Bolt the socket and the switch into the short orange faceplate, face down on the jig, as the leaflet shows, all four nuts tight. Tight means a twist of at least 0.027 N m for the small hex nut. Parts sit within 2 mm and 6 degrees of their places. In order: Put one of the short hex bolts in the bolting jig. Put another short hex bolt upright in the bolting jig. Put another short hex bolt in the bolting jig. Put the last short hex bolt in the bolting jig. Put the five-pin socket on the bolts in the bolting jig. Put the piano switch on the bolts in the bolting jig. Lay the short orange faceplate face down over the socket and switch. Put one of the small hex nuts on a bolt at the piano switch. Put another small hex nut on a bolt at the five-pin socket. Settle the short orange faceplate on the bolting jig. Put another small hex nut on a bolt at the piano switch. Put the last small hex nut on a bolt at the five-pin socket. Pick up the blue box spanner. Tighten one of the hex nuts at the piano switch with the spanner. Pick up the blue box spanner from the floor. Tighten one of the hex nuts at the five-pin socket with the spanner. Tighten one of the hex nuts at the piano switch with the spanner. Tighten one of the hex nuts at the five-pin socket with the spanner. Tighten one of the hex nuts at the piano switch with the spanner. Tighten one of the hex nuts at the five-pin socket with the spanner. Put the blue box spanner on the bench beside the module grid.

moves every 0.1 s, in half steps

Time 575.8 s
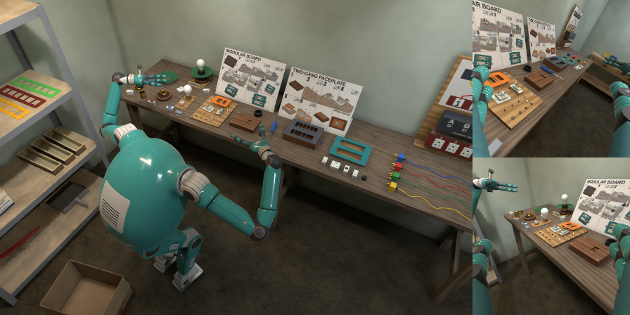C548 R513776542455507589589503545126t500425646i512574647m488574647e522817433 L396769639600507498500464407126t500575645i512426647m488426647e317825600

hold
R500494500 L500494500
R499478499e499492510 L499480499e494478497
R499460499501500499500e496480513 L497460497501500499500e490458493
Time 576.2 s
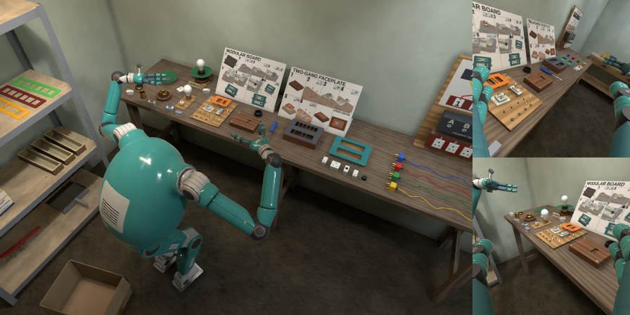C548 R513772541455507589589502545126t500425646i512574647m488574647e522816434 L395765639600507498500465406126t500575645i512426647m488426647e317823600

R499448499e496466513 L497448497e490446493
R499442499501500499500e499458513 L499442499501500499500e493442499
R499446499e497458509 L500446500e494444497
R499452499e494458506 L499452499e496448496
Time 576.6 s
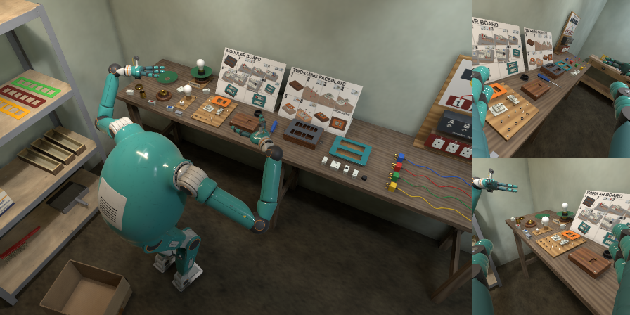C548 R513760541455506589589501545126t500425646i512574647m488574647e522807437 L395753639600506498500466406126t500575645i512426647m488426647e315811599

R500456500e493460504 L500456497e496450493
R500460500e490460504 L501460499e496452493
R501470501e487466505 L503470503e496456490
R503488503499500501500e483476503 L503486506499500501500e497466486
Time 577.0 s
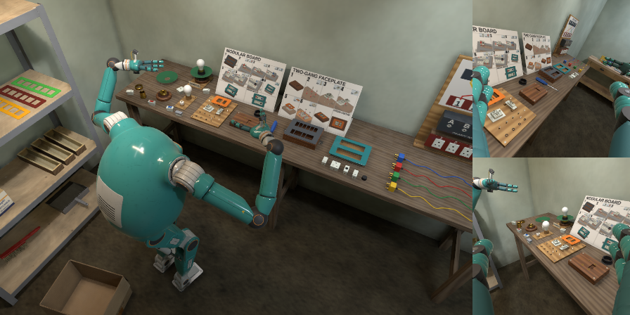C548 R513752541455506589589501545126t500425646i512574647m488574647e520799438 L395745639600506498500466406126t500575645i512426647m488426647e314800598

R504504504497500503500e487492502 L503504506497500503500
R503508503e496500502 L503508503
R501504501e501502501
Re503498500
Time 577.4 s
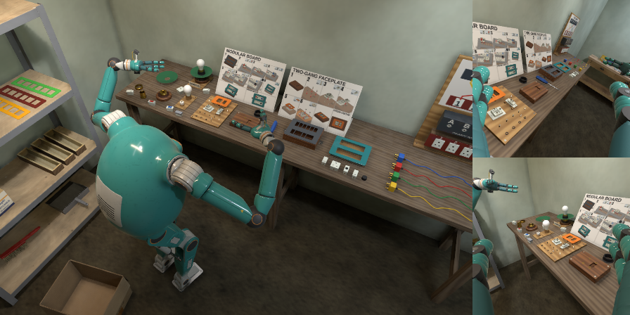C548 R513753542455507589589503545126t500425646i512574647m488574647e518798438 L396746640600507498500464407126t500575645i512426647m488426647e314798596

hold
hold
hold
hold
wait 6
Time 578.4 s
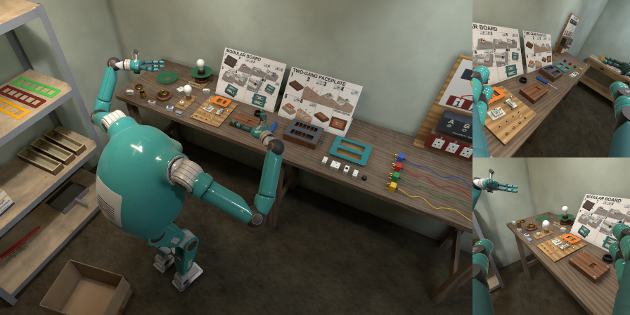C548 R513753542455507589589503545126t500425646i512574647m488574647e518798438 L396746640600507498500464407126t500575645i512426647m488426647e314798597

R500508506492502500500 L514500497
R500520514480504503500 L531500494
R498538528466508507500 L538498492
R497554541452514507500 L537498493
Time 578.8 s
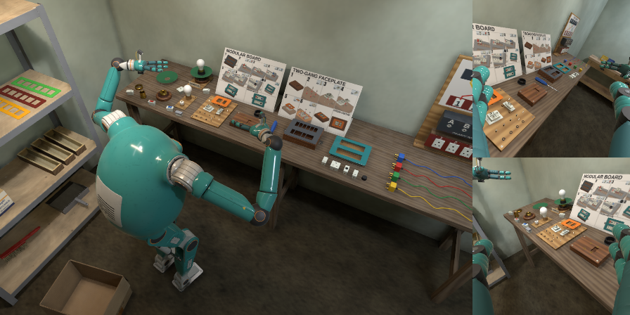C548 R513760546458523588591514540126t500425646i512574647m488574647e521792437 L402746638600507498500464407126t500575645i512426647m488426647e315798598

R496564548444520507500 L535500495
R497570550439524509500 L535500495
R498572551439530509500e534420549 L537500493
R500572552442534506500e530442573 L537500493
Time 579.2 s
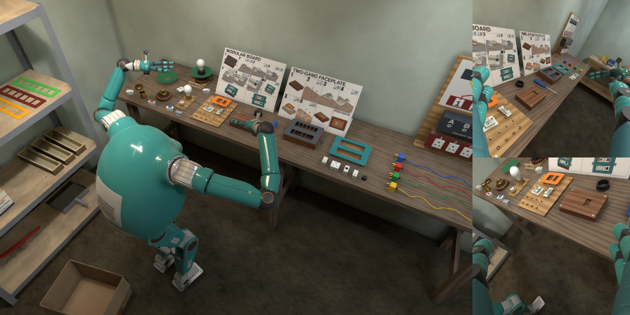C548 R513776557472558576594531511126t500425646i512574647m488574647e528773442 L410746637600508498501464407126t500575645i512426647m488426647e318797600

R499574554445538503500e526462594 L537500493
R497574555446542499500 L537500493
R496572557450546494500 L535498495
R496570557455548493500 L535498495
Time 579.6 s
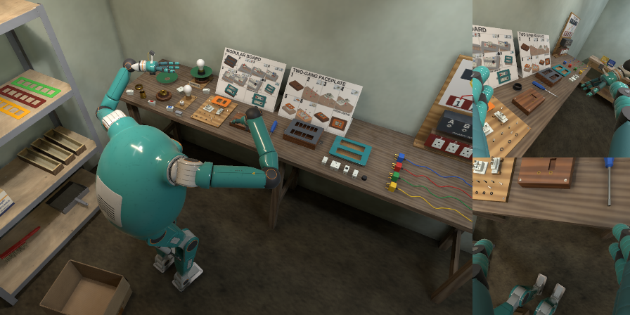C548 R513793569494584553592526470126t500425646i512574647m488574647e532768465 L418746636600508498501464407126t500575645i512426647m488426647e320796603

R494570552459548491500 L537500493
R494562547463544490500 L537500493
R495546534476532491500 L535500492
R499528521487520493500 L532500492
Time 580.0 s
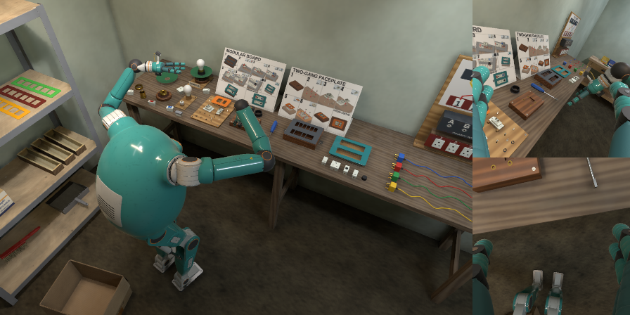C548 R512805577511594533581510442126t500425646i512574647m488574647e529768489 L425746635600508498501464407126t500575645i512426647m488426647e323794605

R500512508494510497500 L521498495
hold
L500500500
hold
hold
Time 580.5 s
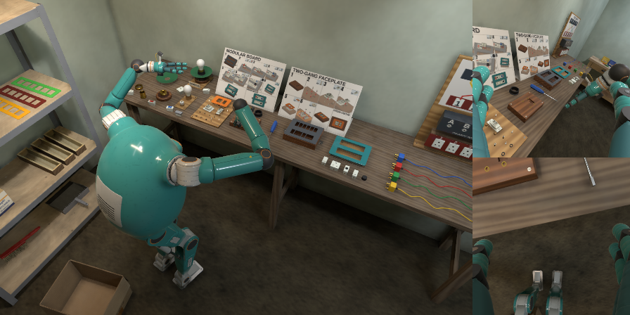C548 R512806578514595530579508439126t500425646i512574647m488574647e528768492 L428746634600508498501464407126t500575645i512426647m488426647e324794606

B504503502
B512509506
R500502503 B521516510
B529522514
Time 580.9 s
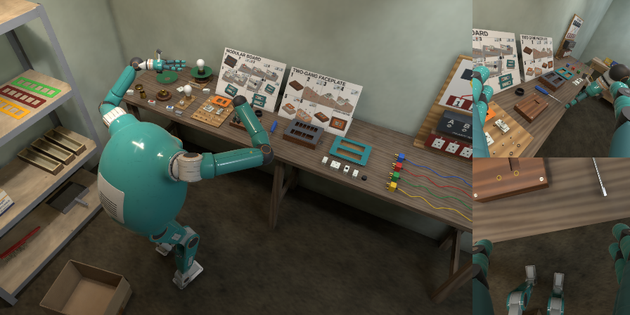C548 R511806585513594530580508440126t500425646i512574647m488574647e528768499 L426746640600508500502465406126t500575645i512426647m488426647e323794611

R500502506499500499500 B535527517
B540531520
B543534522
B545535523
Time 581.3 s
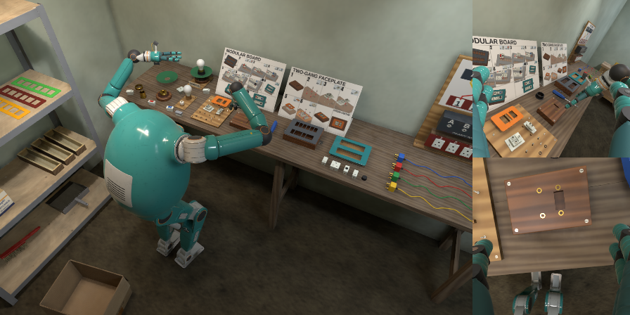C548 R506806617512594531584507446126t500425646i512574647m488574647e529768529 L417746667599508507509464407126t500575645i512426647m488426647e317794628

B545535523
B544534522
B541532521
B536529518
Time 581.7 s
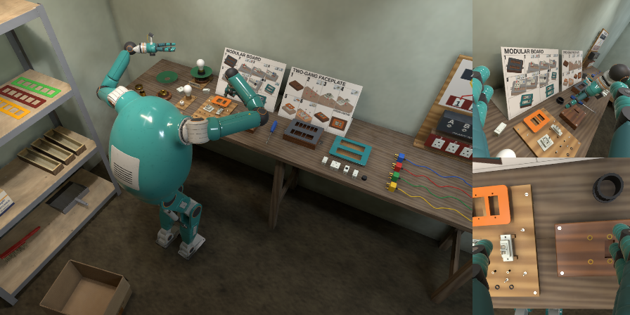C548 R499806648510595531587507451126t500425646i512574647m488574647e527768562 L407746692599508513515464408126t500575645i512426647m488426647e309794646

B531524515
B524518512
B516512509
B507506504
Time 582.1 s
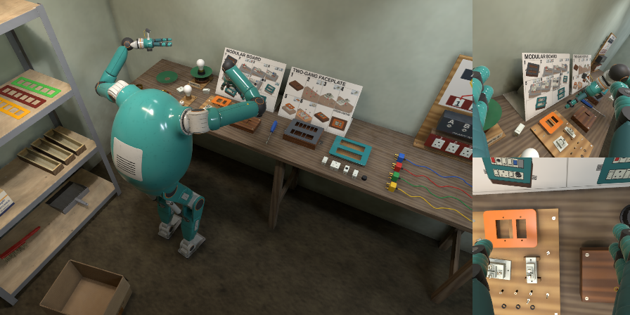C548 R495807663509595531588507454126t500425646i512574647m488574647e525768581 L401747704598508516518464408126t500575645i512426647m488426647e304794657

hold
hold
hold
hold
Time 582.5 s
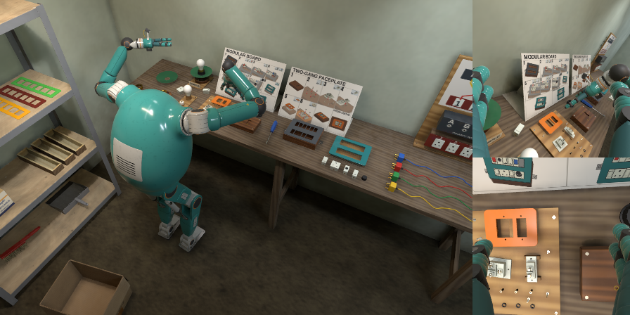C548 R494806662509594532588507454126t500425646i512574647m488574647e525768581 L401746703598508516518464408126t500575645i512426647m488426647e304794657

hold
hold
R500500500
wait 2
R493502490499494499500t500502500i500499500m500499500
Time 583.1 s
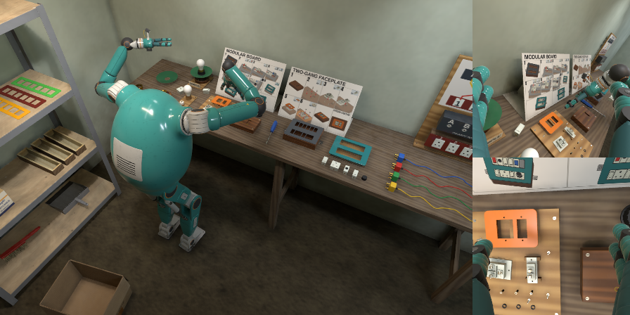C548 R494806663509594532588507454126t500425646i512574647m488574647e525768581 L401746703598508516518464408126t500575645i512426647m488426647e304794657

R481508476497486497500t500510500i500490500m500490500
R464518457494476492500t500512500i500488500m500488500
R448530439488464489500t500511500i500489500m500489500
R439542428476458491500t500508499i500490499m500490499
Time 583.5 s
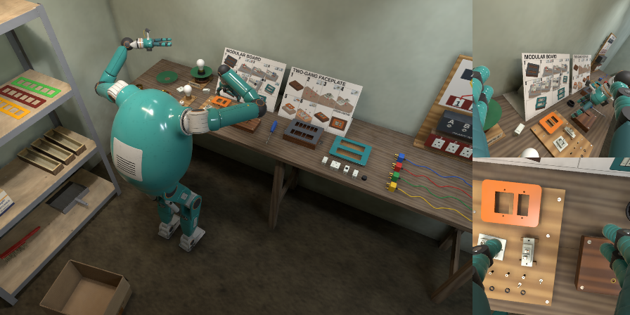C548 R488809656508595530594502467111t500435646i512563647m488563647e526770579 L401746703598508516518464408126t500575645i512426647m488426647e304794657

R437550427464456491500t500506500i500489500m500489500
R442554434459458494500t500505500i500489500m500489500
R451556445459466497500t500506500i500488500m500488500e478500534
R468548467470480499500t500507500i500489500m500489500e486488526
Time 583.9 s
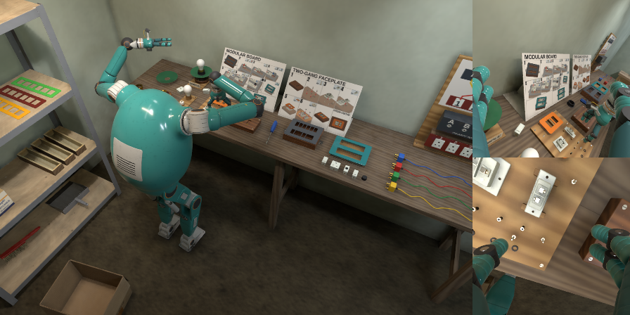C548 R474822639508600503600492502089t500444646i512549647m488549647e522772584 L401746703598508516518464408126t500575645i512426647m488426647e304794657

R487534488486492500500t500508500i500489500m500489500e495494511
R498520496t500508500i500488500m500488500
Rt500509500i500488500m500488500
Rt500509500i500488500m500488500
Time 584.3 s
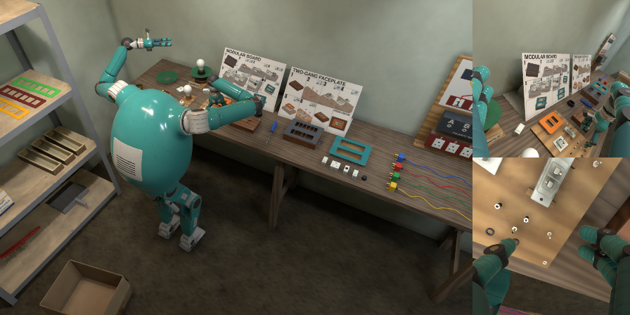C548 R473826637508600497600492506066t500453646i512536647m488536647e522772586 L401746703598508516518464408126t500575645i512426647m488426647e304794657

Rt500509500i500488500m500488500
Rt500511500i500487500m500487500
Rt500512500i500487500m500487500
Rt500512500i500489500m500489500
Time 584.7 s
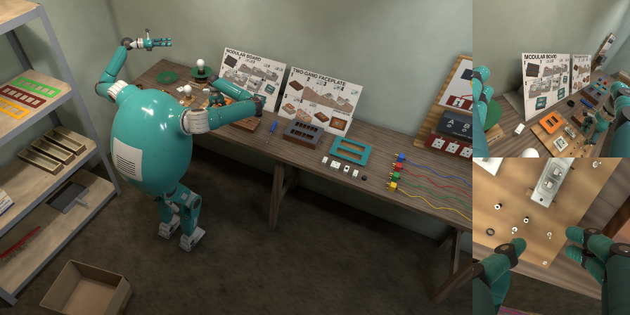C548 R473826637508600498600493506043t500464646i512523647m488523647e522772586 L401746703598508516518464408126t500575645i512426647m488426647e304794657

Rt500513500i500494500m500494500
Rt500513500i500496500m500496500
Rt500505499i500498499m500498499
Rt500508497i500492497m500492497
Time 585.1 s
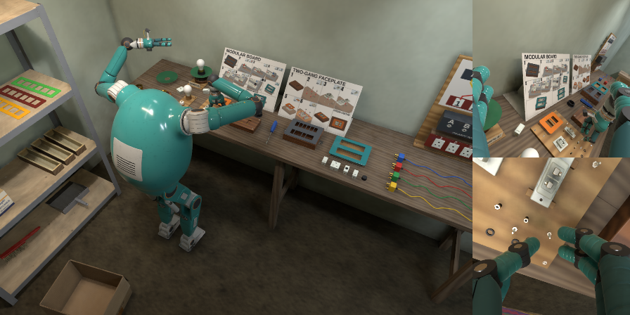C548 R473826637508600498600493506018t500479646i512515647m488515647e522772586 L401746703598508516518464408126t500575645i512426647m488426647e304794657

Rt500505500i500500499m500500499
Rt500508498i500495499m500495499
Rt500513495i500492497m500492497
Rt500500501i500503501m500503501
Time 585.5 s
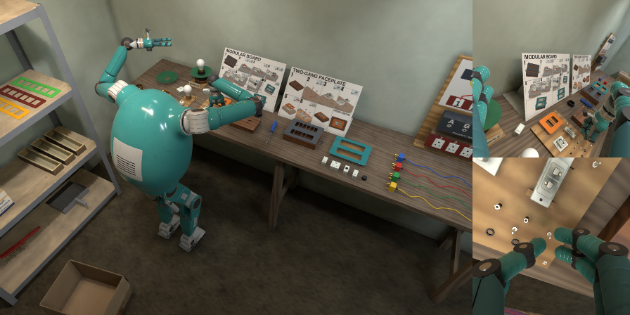C548 R473826637508600498600493506004t500488643i512509645m488509645e522772586 L401746703598508516518464408126t500575645i512426647m488426647e304794657

hold
hold
hold
hold
hold
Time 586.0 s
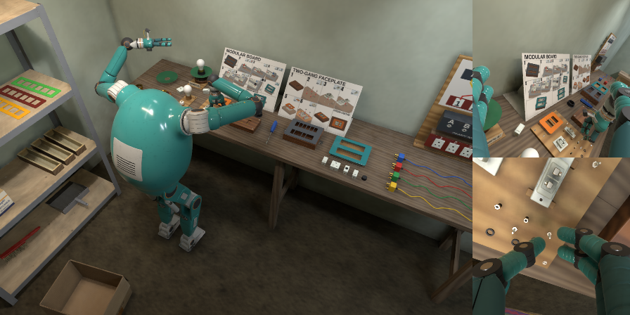C548 R473826637508600498600493506012t500485646i512514646m488514646e522772586 L401746703598508516518464408126t500575645i512426647m488426647e304794657

hold
hold
R499510501t500501500i500499500m500499500
R499520504t500503499
R499524504t500503500i500497500m500497500
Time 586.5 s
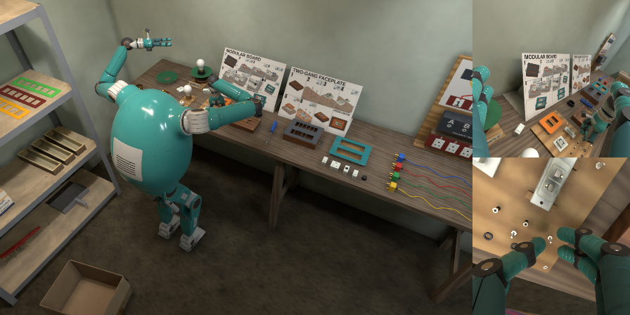C548 R473829638508600498600493506011t500486645i512514646m488514646e521773586 L401746703598508516518464408126t500575645i512426647m488426647e304794657

R499522501t500502499i500499500m500499500
R500520500t500502500i500499500m500499500
R501518499t500501500
Rt500501500i500499500m500499500
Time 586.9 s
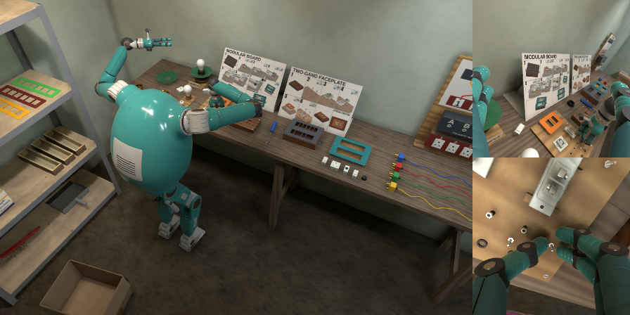C548 R473833637508600498600493506007t500488645i512513646m488513646e521775586 L401746703598508516518464408126t500575645i512426647m488426647e304794657

R500504500t500500501i500498500m500498500
Rt500501500i500499500m500499500
hold
Rt500498500
Rt500498501
R503506500
Rt500498501
hold
Rt500497501
Rt500497502
hold
R501502499t500496502
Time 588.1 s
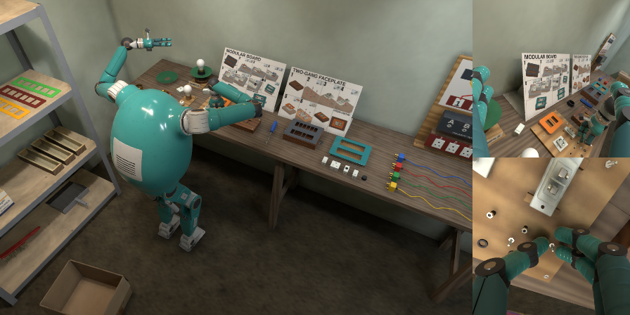C548 R473833637507600498600493506005t500489645i512511646m488511646e521775586 L401746703598508516518464408126t500575645i512426647m488426647e304794657

R501500499t500496502
Rt500496502
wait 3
R500502497
hold
hold
R499504499
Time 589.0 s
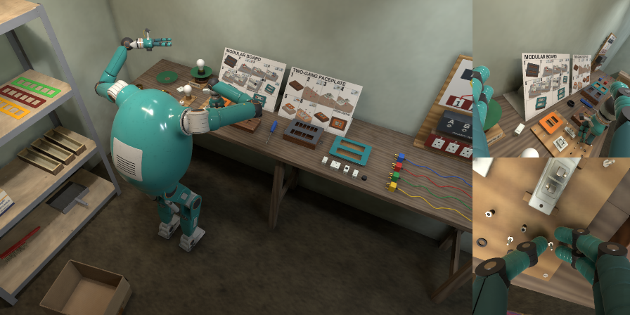C548 R473833637508600498600493506007t500487646i512511646m488511646e521775585 L401746703598508516518464408126t500575645i512426647m488426647e304794657

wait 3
R500504497
R500504497501500499500
Rt500498500
hold
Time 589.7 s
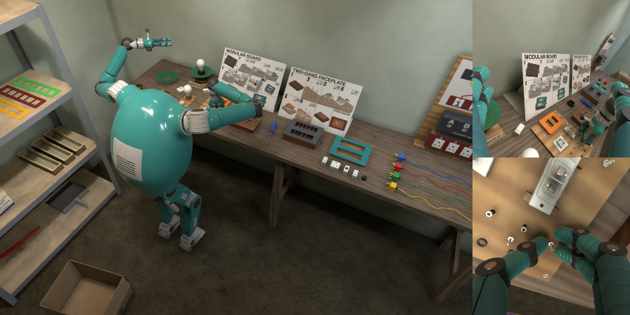C548 R473833637508600499600492506007t500488646i512511646m488511646e521775585 L401746703598508516518464408126t500575645i512426647m488426647e304794657

hold
R500504500
Rt500498501
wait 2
Rt500504500i500496500m500496500
hold
Rt500504500i500496500m500496500
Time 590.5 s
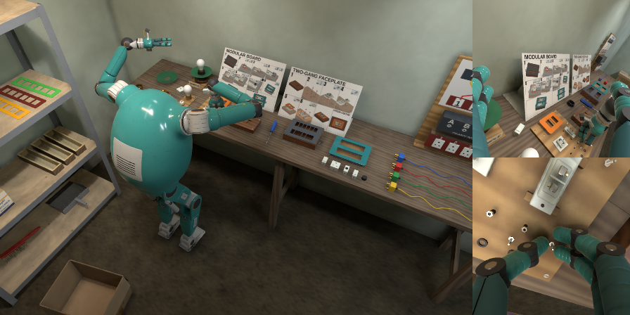C548 R473833637508600499600492506004t500489645i512510646m488510646e521775585 L401746703598508516518464408126t500575645i512426647m488426647e304794657

R503504500500500500500t500504500i500495500m500495500
Rt500501500i500499500m500499500
Rt500501500i500499500m500499500
R501504499500500500500t500502499i500499499m500498499
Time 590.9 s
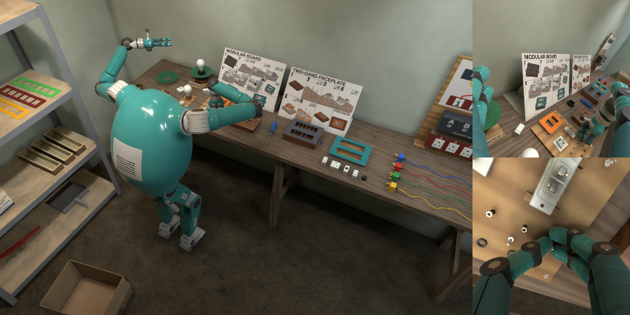C548 R473833637508600499600492506000t500492645i512506646m488507647e521775585 L401746703598508516518464408126t500575645i512426647m488426647e304794657

hold
R501500499
R501496499t500501500
R501488501
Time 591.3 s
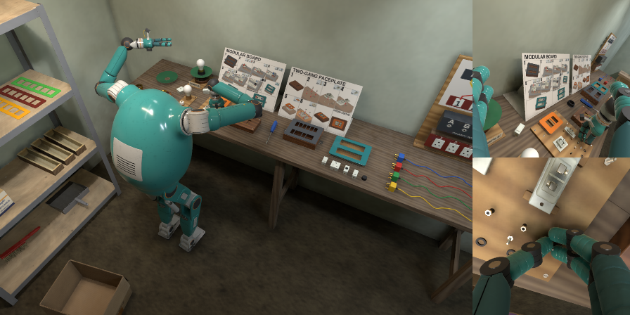C548 R473833637508600499600492506000t500493645i512505646m488507646e521775585 L401746703598508516518464408126t500575645i512426647m488426647e304794657

R499476501
R500468500
R500466500
R500472500
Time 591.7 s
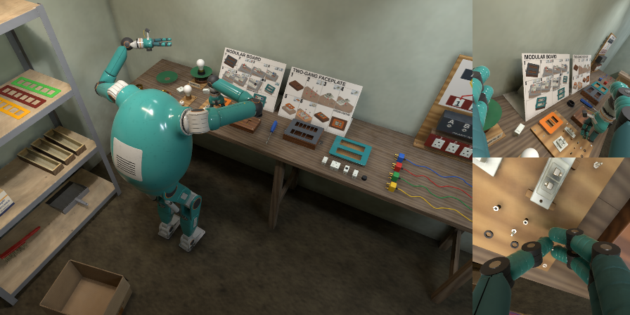C548 R473827637508600499600492506000t500493645i512505646m488507646e522772586 L401746703598508516518464408126t500575645i512426647m488426647e304794657

hold
R500498500
hold
hold
